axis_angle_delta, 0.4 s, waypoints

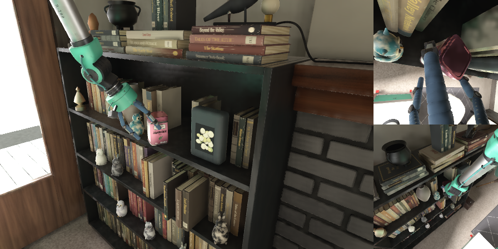R 732 -25 363, 52 -27 -81, 72 -37 59, 106. Camera 162 -711 715, 71 61 -36, 65 -76 1

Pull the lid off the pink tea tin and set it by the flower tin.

position: 0.6 -0.5 3.4; rotation: 0.31 0.84 0.45 1.1
